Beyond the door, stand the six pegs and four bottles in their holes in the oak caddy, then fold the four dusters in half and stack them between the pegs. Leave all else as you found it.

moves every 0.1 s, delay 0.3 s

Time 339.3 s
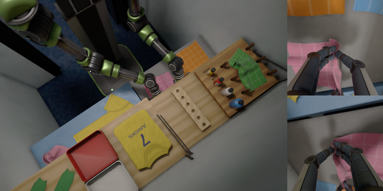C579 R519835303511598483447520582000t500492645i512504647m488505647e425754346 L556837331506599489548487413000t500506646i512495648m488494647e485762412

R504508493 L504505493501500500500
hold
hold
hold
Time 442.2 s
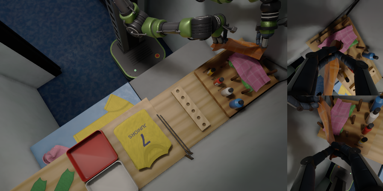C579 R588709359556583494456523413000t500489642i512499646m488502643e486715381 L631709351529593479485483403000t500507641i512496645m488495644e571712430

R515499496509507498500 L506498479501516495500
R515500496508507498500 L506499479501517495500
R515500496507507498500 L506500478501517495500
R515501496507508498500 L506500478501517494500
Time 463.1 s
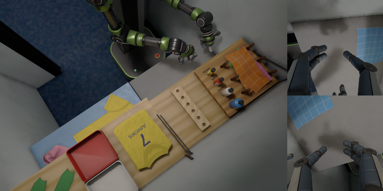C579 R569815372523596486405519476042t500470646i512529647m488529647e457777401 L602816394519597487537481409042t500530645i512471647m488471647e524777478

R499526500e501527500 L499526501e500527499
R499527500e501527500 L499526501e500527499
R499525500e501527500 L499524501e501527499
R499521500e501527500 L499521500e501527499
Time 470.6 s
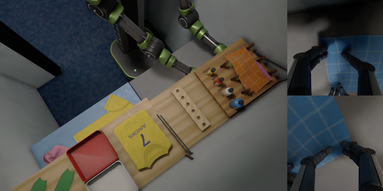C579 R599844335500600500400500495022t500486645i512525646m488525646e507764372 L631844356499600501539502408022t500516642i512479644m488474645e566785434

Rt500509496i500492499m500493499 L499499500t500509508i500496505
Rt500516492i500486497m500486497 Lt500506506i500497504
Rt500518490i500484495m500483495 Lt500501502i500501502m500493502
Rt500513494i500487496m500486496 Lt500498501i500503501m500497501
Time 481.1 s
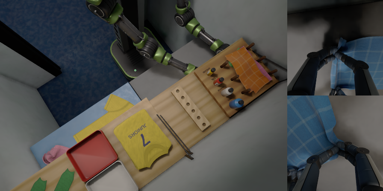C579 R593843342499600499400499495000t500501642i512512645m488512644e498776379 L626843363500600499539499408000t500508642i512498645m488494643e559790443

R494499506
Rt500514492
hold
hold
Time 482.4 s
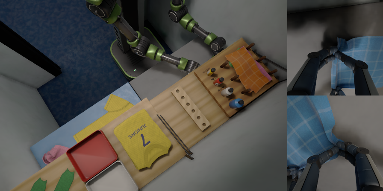C579 R586842352504600496400504494000t500501642i512512645m488512644e485786388 L618842374504600496539495408000t500507642i512498646m488495643e548795454

R486487518495498495500 L486486519495500496500
R487485517495498494500 L486485518495500495500
R487483516494498494500 L487484518495500495500
R488482515495498495500 L488482517496500495500
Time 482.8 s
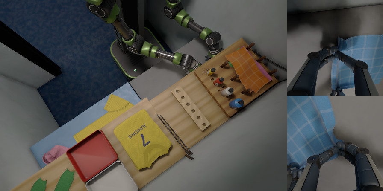C579 R581840359510599491401509492000t500501642i512512645m488512644e476791393 L614840380508599492538489408000t500508642i512498646m488495643e541797462

R489480514495498495500 L489480515496500496500
R491479511496498496500 L491478512497500497500
R493477510496498497500 L493477510497500497500
R494475508497498497500 L494476508497500497500
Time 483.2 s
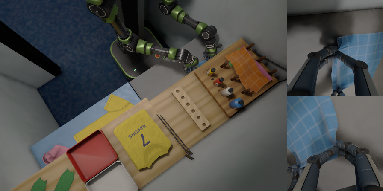C579 R578834364517597485402515489000t500501642i512512645m488512644e469793397 L610834386514598486538482409000t500507642i512498646m488495643e534797469

R494475507497499498500 L494475507497500497500
R494474506497499498500 L494475507498500497500
R495474506497499498500 L495474507498499497500
R496474505497498498500 L496474505498500498500
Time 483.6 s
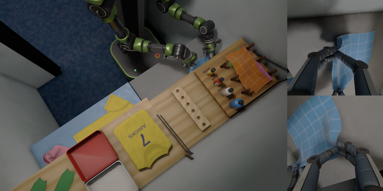C579 R576827367521596481403519486000t500501642i512512645m488512644e465794399 L608827389517597483537478410000t500507642i512498646m488495643e530797472

R497474503 L497473504498500498500
R497474502498499499500 L498473503498500499500
R498473502498499499500 L498474503498500499500
R498477502498499499500 L498478502498500499500
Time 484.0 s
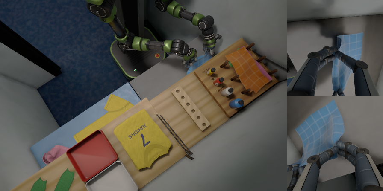C579 R574818369524595478403520484000t500501642i512512645m488512644e465795399 L606819391520596480536474411000t500507642i512498646m488495643e529797473

R498482502 L498482502
R498489501 L499489501
hold
hold
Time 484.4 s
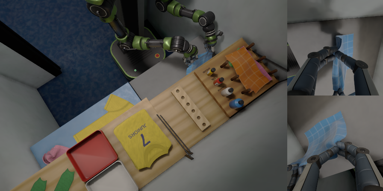C579 R574810369525594477404521483000t500501642i512512645m488512644e466794399 L606811391521595478536472411000t500507642i512498646m488495643e529797473

hold
L499499500
hold
hold
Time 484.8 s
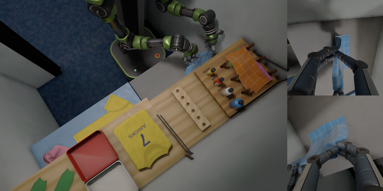C579 R574808369525594477404521482000t500501642i512512645m488512644e466794399 L606809391521595478536471411000t500507642i512498646m488495643e530797472

hold
R499499500
R498500501 L499500501
R497502503 L498502503501500500500
R495505506 L496505506
R493509510 L494509509503500500500
R491512513501499501500 L492512511503499501500
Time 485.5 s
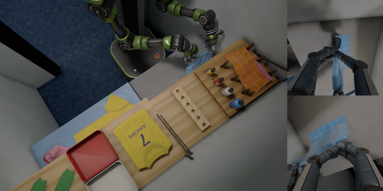C579 R574809369525594477404521482000t500501642i512512645m488513644e466794399 L606809391521595478536471411000t500507642i512498646m488495643e530797472

R490515514 L491514512504499501500
R490516514 L491515512504500501500
R490516514501500501500 L491516512504500501500
R490516514501500502500 L492516512504500502500
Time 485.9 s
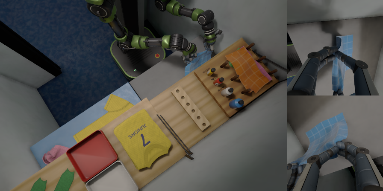C579 R571812373525594477404521482000t500501642i512512645m488513644e462795401 L604813394521596481537475410000t500507642i512498646m488495643e527796475

R491516513502500502500 L492516511504500502500
R491518512503500502500 L493517510504500503500
R491519512503500503500 L493518510504500503500
R492518512503500503500 L493518509504499503500
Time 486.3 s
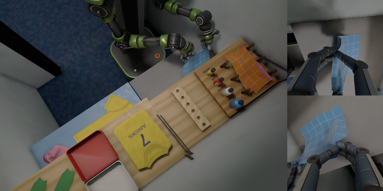C579 R569818378523595478404519482000t500501642i512512645m488512644e458796402 L601818398519597486537479409000t500507642i512498646m488495643e524796477

R492518512503500503500 L493518509504499502500
R492519511503500503500 L493518509504500502500
R492519511503500503500 L493518510504500502500
R492519510503500503500 L494519510504500503500
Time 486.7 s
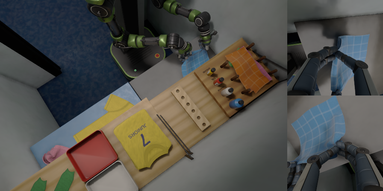C579 R566824381520596482403517483000t500501642i512512645m488512644e456796403 L599824401516598490538485409000t500507642i512498646m488495643e522796479

R492519510504500504500 L494519509504500503500i500516492
R493520510504500504500 L495519508504500503500
R493520509505500505500 L495519507504500503500
R493520509505500505500 L495520507504500503500t500486493
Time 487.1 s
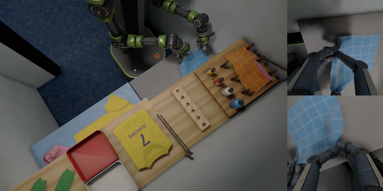C579 R564831385516598485402514483000t500501642i512512645m488512644e454797403 L597831404512599495538490408000t500508642i512498646m488495643e521795480

R494520508505500506500 L495520507503500503500
R494519508505500506500 L495519508503499503500
R495516507504500505500 L496516507503499503500
R495512505503500503500 L496512505
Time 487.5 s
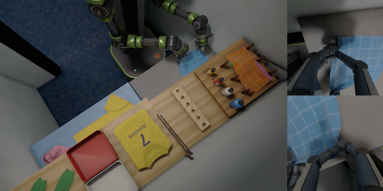C579 R562837388511599491402509484000t500501642i512512645m488512644e454797403 L595838407509600499538496408000t500508642i512498646m488495643e520795481

R497507503
hold
hold
hold
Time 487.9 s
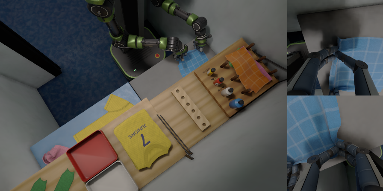C579 R560842390506600494401505485000t500501642i512512645m488512644e455796403 L594842408506600502539499408000t500508642i512498646m488495643e520795481

Li500516492
Rt500507495i500493497m500495498 Lt500492496i500510495m500503499
Rt500488502i500506501m500507501 Lt500508501i500491500m500489502
Rt500471504i500518502m500518502 Lt500523503i500479500m500476503
Rt500469504i500521502m500520502 Lt500526503i500472501m500474503
Rt500476501 Li500476501
Rt500488500
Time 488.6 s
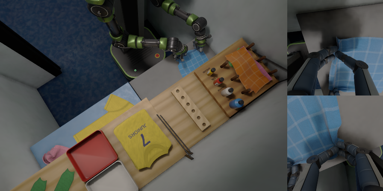C579 R560843390506600495401505485002t500496643i512514645m488515645e454796403 L594842408506600502539499408002t500511643i512495646m488490644e520795481

hold
hold
hold
hold
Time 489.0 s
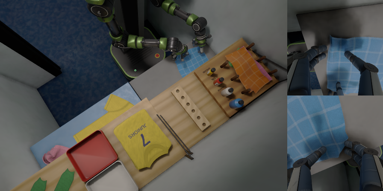C579 R560843390506600495401505484049t500467646i512532647m488532646e455796403 L594842408506600502539499408049t500534645i512468647m488468647e520795481

hold
hold
hold
R500500500
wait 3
R499498501 L499499501
R499493501e501494500 L499494501e500494499
R499485501e501486500 L500485501e500486499
R499476500e501478500 L500475500e501478499
R499468500e502474500 L500468500e501474499
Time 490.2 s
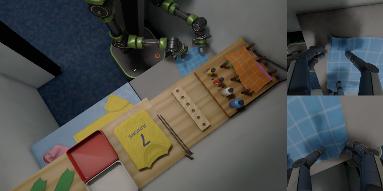C579 R560842390506600495401505484050t500466646i512533647m488533646e455796403 L594842409506600502539499408050t500534645i512467647m488467647e520795481

R499468500e502473500 L499468500e501473499
R499470500e501473500 L499470500e501473499
R499473500e501473500 L499472500e500473500
R499473500e501473500 L499473500e500473500
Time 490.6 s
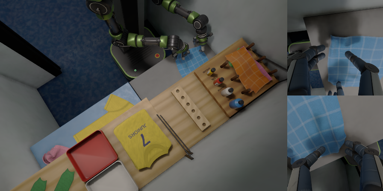C579 R560833390506600495401505484050t500466646i512533647m488533646e455789403 L594833409506600502539499408050t500534645i512467647m488467647e520787481

R499477501e501473500 L499476501e500473500
R499484501e500478500 L499484501e499478500
hold
hold
